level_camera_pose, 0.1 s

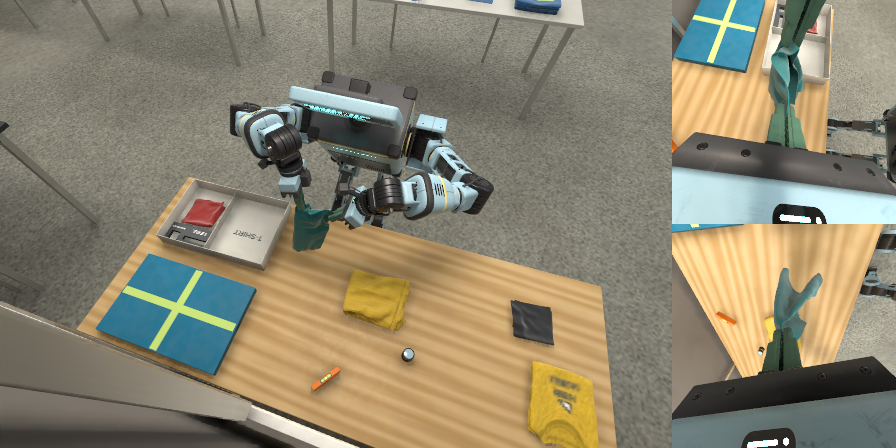R -116 778 566, 11 97 -22, 15 20 97, 2. L -22 805 542, -67 72 18, 33 6 94, 2. Base. Camera 1136, -2 84 54, 100 2 0
R471694392511597478515520597002 L494701386433572518533506594002 B500500500

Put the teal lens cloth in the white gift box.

R470696392514596478512521597017 L496696385443581511532510594000
